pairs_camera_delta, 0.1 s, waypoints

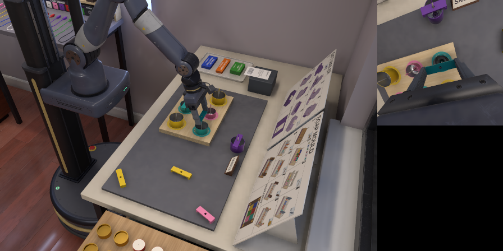R 51 -40 1325, 25 78 58, -38 62 -68, 71. Base. Camera 971, 0 -74 -67

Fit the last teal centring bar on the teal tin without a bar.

position x=+0 y=+0 z=+0 grip=-5 | base forward=+0 left=-1 turn_left=+0.0
